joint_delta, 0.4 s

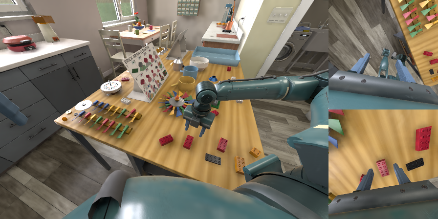R joints 92 68 -104 128 83 -80 113, 343 -259 876, -1 0 -100, -78 -62 1, 56. L joints 141 57 -113 116 122 -98 61, 356 248 1121, 1 2 -100, 10 -100 -2, 73. Torso joints 366. Base. Head -20 44. Camera 107 -28 1298, 68 -25 -69, -34 -94 0

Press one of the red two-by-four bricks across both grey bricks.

R491474496525486503499500 L501500500500500499500500 B500500500 E501500
